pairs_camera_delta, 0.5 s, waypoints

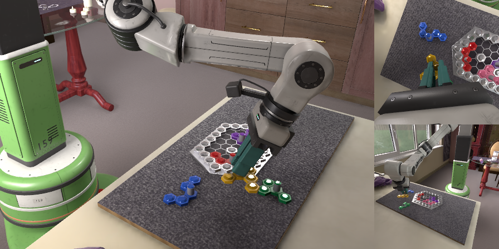R 104 79 730, -43 77 48, 3 -52 86, 13. Base. Camera 524, 0 -86 -52

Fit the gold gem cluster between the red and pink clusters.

position x=+9 y=-26 z=+42 rotation rx=+0.1 ry=+28.4 rz=+17.0 grip=-13 | base forward=+0 left=+0 turn_left=+0.0
